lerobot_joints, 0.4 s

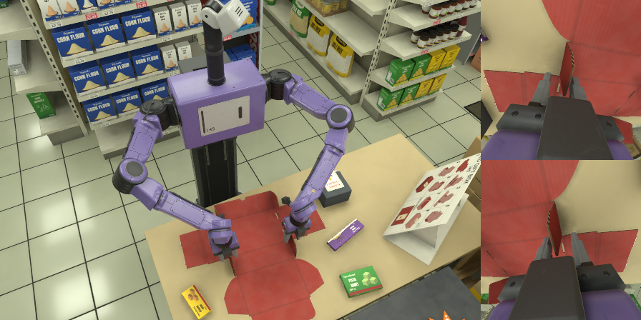R joints 97 32 56 92 -63 -64 75, 516 -133 851, 1 10 -99, -6 -99 -10, 40. L joints 94 30 59 87 -61 -67 68, 530 121 851, -1 -10 -99, -5 -99 10, 40. Torso joints 795. Base. Camera 1141 -296 2181, -60 21 -77, 35 94 -1
{"right_j1.pos": 97.4, "right_j2.pos": 32.2, "right_j3.pos": 55.6, "right_j4.pos": 92.4, "right_j5.pos": -63.4, "right_j6.pos": -63.7, "right_j7.pos": 75.4, "right_grip.pos": 42, "left_j1.pos": 94.3, "left_j2.pos": 29.5, "left_j3.pos": 59.3, "left_j4.pos": 86.7, "left_j5.pos": -61.0, "left_j6.pos": -67.3, "left_j7.pos": 67.6, "left_grip.pos": 42, "t1.pos": 795.3, "forward.pos": 0.0, "left.pos": 0.0, "turn_left.pos": 0.0}

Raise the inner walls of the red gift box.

{"right_j1.pos": 102.8, "right_j2.pos": 48.9, "right_j3.pos": 48.3, "right_j4.pos": 110.6, "right_j5.pos": -73.5, "right_j6.pos": -61.2, "right_j7.pos": 77.5, "right_grip.pos": 42, "left_j1.pos": 99.1, "left_j2.pos": 46.2, "left_j3.pos": 53.0, "left_j4.pos": 104.1, "left_j5.pos": -69.1, "left_j6.pos": -64.8, "left_j7.pos": 68.2, "left_grip.pos": 42, "t1.pos": 795.2, "forward.pos": 0.0, "left.pos": 0.0, "turn_left.pos": 0.0}
